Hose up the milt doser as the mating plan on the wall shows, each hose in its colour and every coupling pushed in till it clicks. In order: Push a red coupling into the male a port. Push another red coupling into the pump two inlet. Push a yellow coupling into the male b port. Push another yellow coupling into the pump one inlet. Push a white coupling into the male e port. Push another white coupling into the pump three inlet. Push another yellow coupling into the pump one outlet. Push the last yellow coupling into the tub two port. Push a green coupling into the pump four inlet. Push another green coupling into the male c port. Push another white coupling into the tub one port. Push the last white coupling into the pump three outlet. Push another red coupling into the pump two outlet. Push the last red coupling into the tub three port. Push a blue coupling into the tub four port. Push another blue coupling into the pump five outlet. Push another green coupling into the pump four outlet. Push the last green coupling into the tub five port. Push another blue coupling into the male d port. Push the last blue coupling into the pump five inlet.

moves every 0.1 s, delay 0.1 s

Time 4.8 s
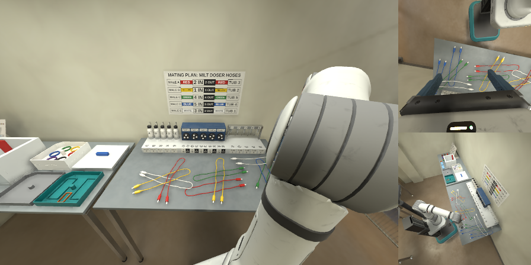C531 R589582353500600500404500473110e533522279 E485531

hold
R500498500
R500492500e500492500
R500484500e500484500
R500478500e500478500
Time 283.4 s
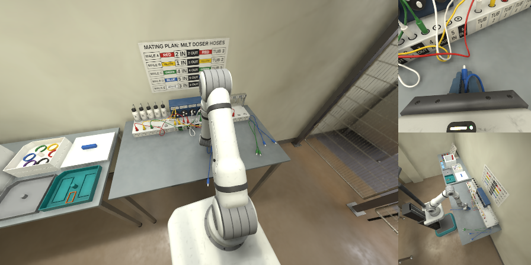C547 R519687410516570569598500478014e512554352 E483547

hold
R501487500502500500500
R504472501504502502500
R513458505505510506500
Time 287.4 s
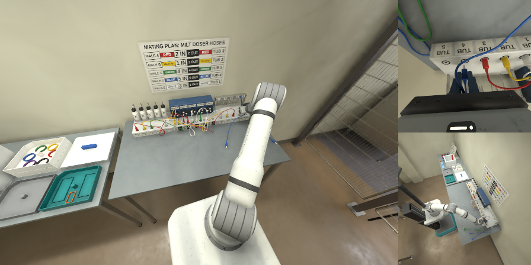C547 R581667461484571569403500478014e561567355 E483547

R498504499
R499502500
R500501500
hold
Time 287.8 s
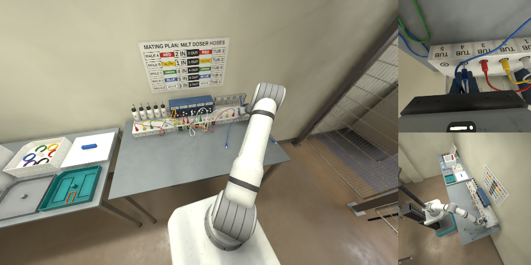C547 R580668461484571569403500477014e561567355 E483547

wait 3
R500500500
R501501500
R501503500
R500505500
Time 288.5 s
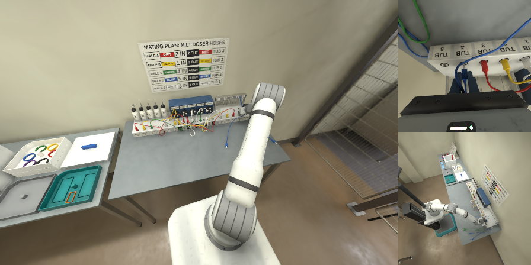C547 R580669461484571569403500477014e561568355 E483547

R500506500
R500506499
R500506499
R500507499499501500500
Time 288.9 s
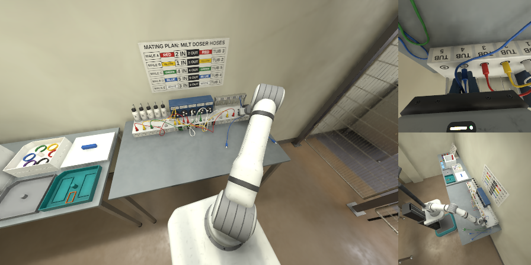C547 R580670461484571569403500477014e561569356 E483547

R500506499
R500506499
hold
hold
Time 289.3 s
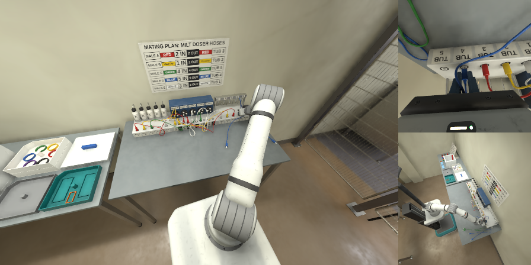C547 R580671462484570569402500478014e561570356 E483547

R500507499498500500500
R500510499
R500512499
R500514499497500500500
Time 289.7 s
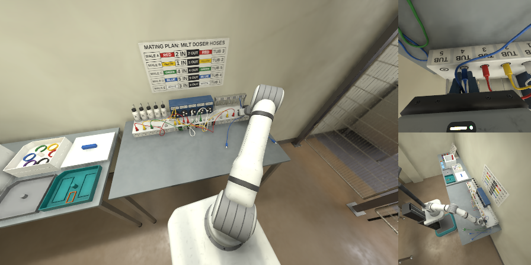C547 R580672462484571569402500478014e561570357 E483547

R500515499
R500514499
hold
hold
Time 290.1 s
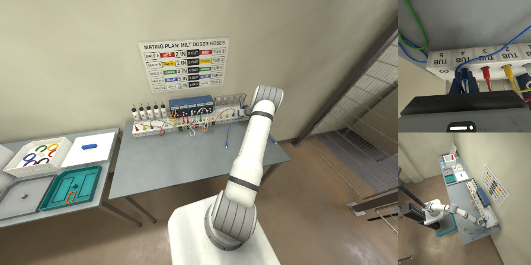C547 R581673462484571569402499478014e562571358 E483547

R500504499499500500500
R500497499500500499500
R500496500
hold
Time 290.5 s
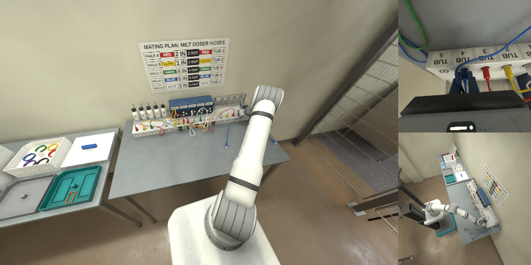C547 R580673462484571569402499478014e561570357 E483547

R500496500501500500500
hold
hold
R500499500
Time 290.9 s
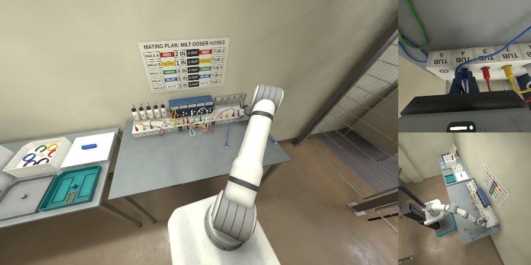C547 R580673461485571568402500478014e561570356 E483547

R500502500501500500510
R500502500501500500508
hold
hold
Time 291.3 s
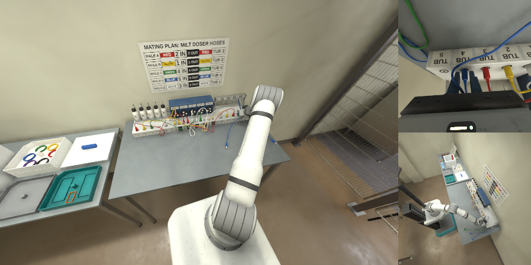C547 R580673462485571569402501478022e561571357 E483547

R500501499
hold
R501499498
R502491491
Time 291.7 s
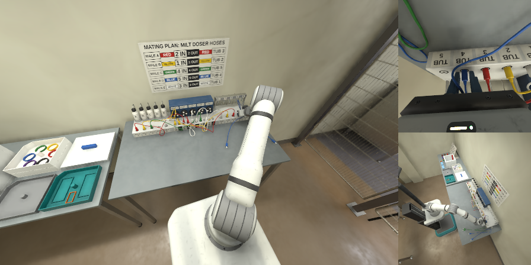C547 R580674462485571569402501478022e561571357 E483547

R504481482500500500506
R505467474500501500500
R504457469500503499500
R500454463499507495500
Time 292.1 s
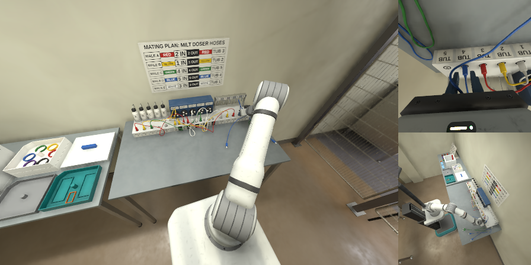C547 R582666455485570569402501478028e561563352 E483547

R495458460498511490500
R489470462494515484500
R485483466489518479500
R482493468486520476500
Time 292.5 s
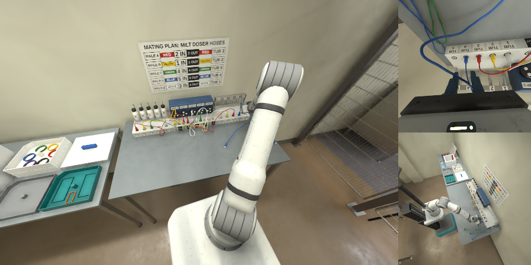C547 R581651442500572569401510490028e552543338 E483547

R480498468484519476500
R479503468480518479500
R478507469475517484500
R477510471472517490500
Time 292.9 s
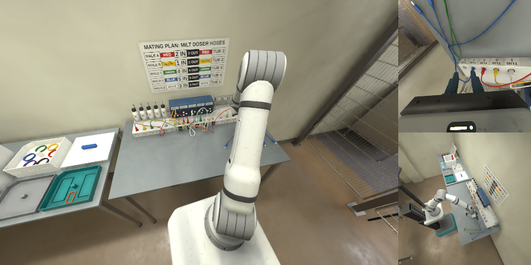C547 R574648427545577545411545511028e536537335 E483547

R477512473470516497500
R478513476470516504500
R479514478470515510500
R480515481472514515500
